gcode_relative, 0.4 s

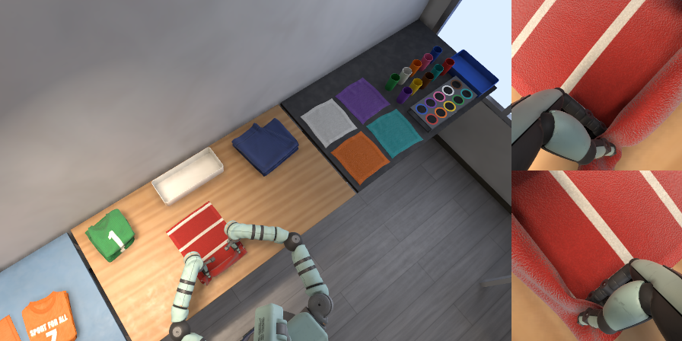R 588 -102 807, -72 -1 -70, 69 12 -71, 0, tips 13 27 105, 18 41 105, 3 39 104. L 582 84 809, -71 -3 -70, -70 8 71, 0, tips 12 -26 105, 18 -40 105, 3 -39 105. Base. Camera 318 119 2662, 28 -28 -92, -61 -79 5

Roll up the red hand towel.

T1 G91 G1 X4.8 Y0.7 Z-3.5 A0.0 B2.7 C0.4 S0.0
T2 G91 G1 X4.8 Y-0.3 Z-3.2 A-0.1 B2.5 C0.0 S0.0
T2 M100 (thumb) 0.2 -1.1 -0.8
